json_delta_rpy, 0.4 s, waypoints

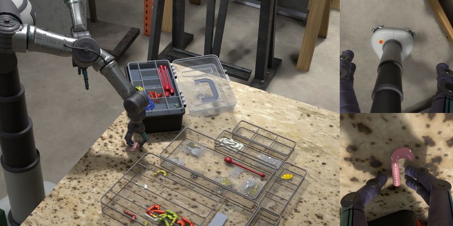R 369 -383 912, 0 0 -100, -84 54 0, 19, tips 0 -15 96, 8 14 97, -8 15 97. L 276 -14 938, 0 0 -100, 0 -100 0, 83, tips 0 50 96, 8 -49 97, -8 -49 97. Camera -24 -1728 2179, 27 73 -63, 95 -32 4

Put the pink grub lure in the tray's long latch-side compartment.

{"right": {"position": {"x": 0.1, "y": 0.0, "z": 0.1}, "grip": 0.03, "thumb": {"thumb_x": 0.0, "thumb_y": 8.1, "thumb_z": -0.1}, "index": {"index_x": 0.0, "index_y": -8.3, "index_z": -0.2}, "middle": {"middle_x": 0.0, "middle_y": -8.4, "middle_z": -0.2}}}
